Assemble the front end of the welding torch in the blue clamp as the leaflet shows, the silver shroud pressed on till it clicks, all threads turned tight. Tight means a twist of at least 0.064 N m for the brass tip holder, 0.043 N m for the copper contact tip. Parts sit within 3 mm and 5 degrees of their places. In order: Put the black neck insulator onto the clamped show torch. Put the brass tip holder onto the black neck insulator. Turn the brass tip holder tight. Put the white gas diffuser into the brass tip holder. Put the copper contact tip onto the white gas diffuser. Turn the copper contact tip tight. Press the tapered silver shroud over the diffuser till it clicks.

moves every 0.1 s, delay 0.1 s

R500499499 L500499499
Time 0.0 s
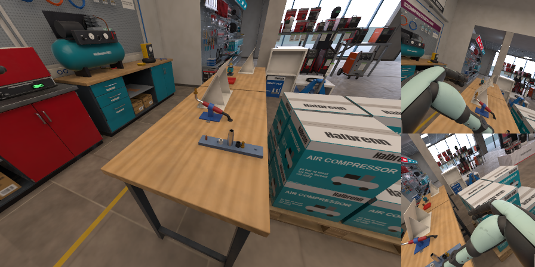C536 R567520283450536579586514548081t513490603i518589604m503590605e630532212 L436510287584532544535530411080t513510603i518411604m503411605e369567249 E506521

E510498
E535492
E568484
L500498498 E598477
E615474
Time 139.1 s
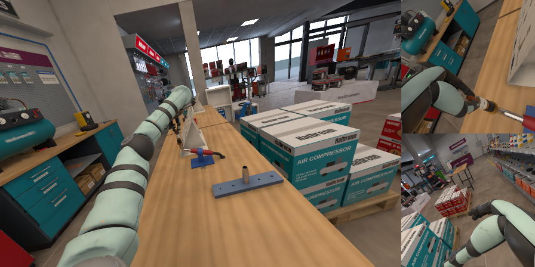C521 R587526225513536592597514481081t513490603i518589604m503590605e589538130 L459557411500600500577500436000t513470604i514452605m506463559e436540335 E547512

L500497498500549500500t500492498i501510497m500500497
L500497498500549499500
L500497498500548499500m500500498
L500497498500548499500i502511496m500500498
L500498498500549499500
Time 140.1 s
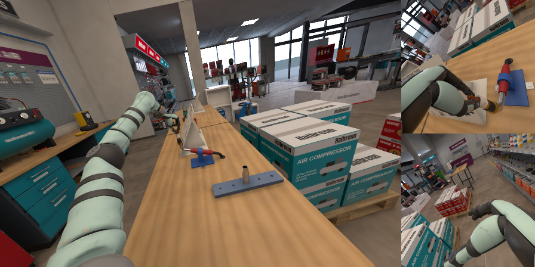C522 R587525225513536592597514481081t513490603i518589604m503590605e589538130 L459557410501600501416501446000t514470604i514452605m506462553e430540333 E547512

hold
hold
Lt499493497i501508497
Lt500497499i501504499
L500498498500498500500t501500500i501500500
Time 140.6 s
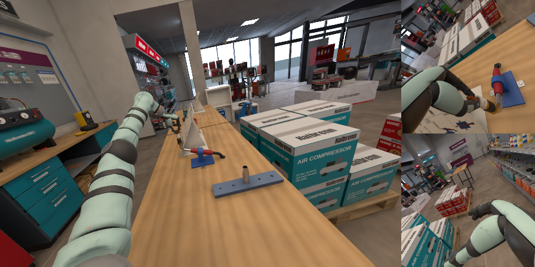C521 R587526225513536592597514481081t513490603i518589604m503590605e589538130 L459557410501600500414501449000t513470604i513452605m506462552e432540334 E547512

L499497498500486500500t500501500i500499500
L499497498500468500500t500501500i499498500
L500498497500457500500t500502500i499498500
L500498497501454499500t500503500i499498500
L501498498501453499500i500497500
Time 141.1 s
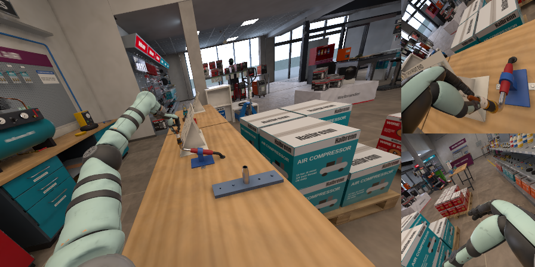C521 R587525225513536592597514481081t513490603i518589604m503590605e589538130 L459557410500600500457500410005t513473604i513448606m506462552e419539327 E547512

L501499499500452499500i500498499
L500499500500452500500
L500498499500452500500t500501500i500499500m500501504
L500498498500452500500
L500498498500452500500m500501506
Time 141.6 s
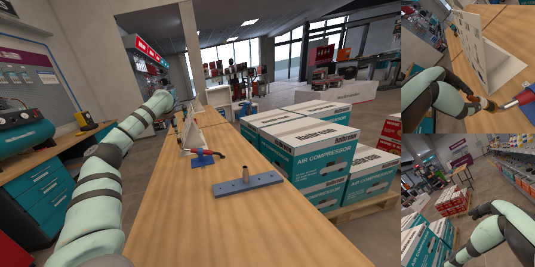C521 R587526225513536592597514481081t513490603i518589604m503590605e589538130 L459557410501600500538499407007t513474604i513446605m506463554e428540332 E547512

L500498499500452501500
L501498499500453501500
L501498498500464501500m500500502
L500498497499483502500
L499498496499495501500m500500502
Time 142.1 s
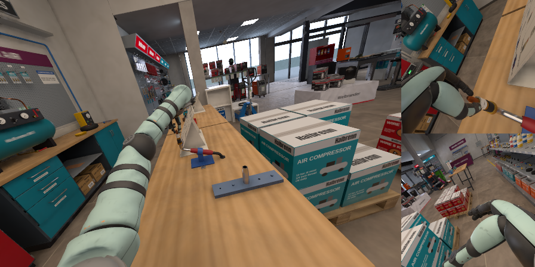C522 R587526225513536592597514481081t513490603i518589604m503590605e589537130 L458557411501600500592499461007t513475604i513446605m506464560e450539337 E547512

L499498497
Lm499500502
hold
Lt499496500i500505500
hold
